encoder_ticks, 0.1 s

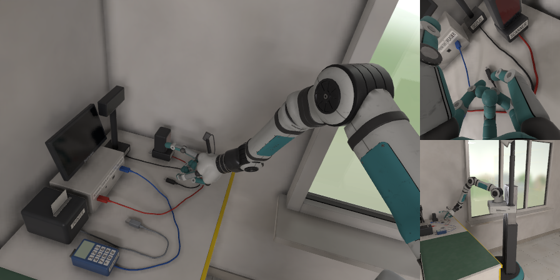R joints 32 63 88 102 38 37, 726 -231 50, 74 26 -62, -59 -20 -78, 85, tips 0 -114 131, 15 -4 147, -9 -13 115, 13 -18 89, -16 -5 147. Torso joints 793. Base. Camera 267 346 762, 44 -67 -60, -77 -62 13
2408,2770,3045,3213,2484,2472,85,0,-114,131,15,-4,147,-9,-13,115,13,-18,89,-16,-5,147,793,0,0,2048

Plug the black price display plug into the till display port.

2404,2776,3045,3229,2483,2459,87,0,-113,131,15,-4,147,-11,-16,109,12,-17,93,-16,-4,146,793,0,0,2048
